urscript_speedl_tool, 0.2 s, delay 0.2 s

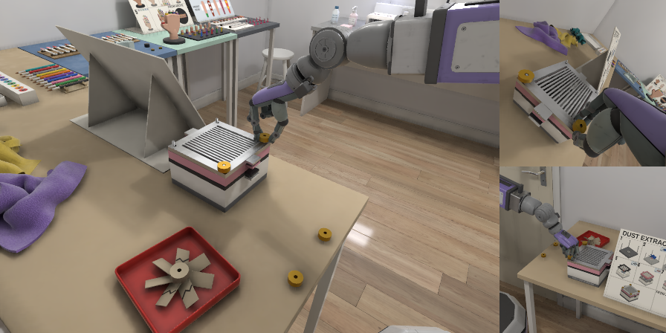R 49 338 592, 1 100 -1, -87 1 49, 16, tips 14 31 122, 24 62 123, 5 63 122, -8 28 65, -17 31 57. Base. Camera 1216, 3 58 81, 100 -5 0

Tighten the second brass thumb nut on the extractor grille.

speedl(in_tool([0.000, 0.000, 0.000, 0.03, 0.01, 1.94]), a=5)
rq_move(251)
set_thumb([0.000, 0.000, 0.000])
set_index([0.000, 0.000, 0.000])
set_middle([0.000, 0.000, 0.000])
set_ring([0.000, 0.000, 0.000])
set_little([0.000, 0.000, 0.000])
set_base([0.000, 0.000, 0.00])
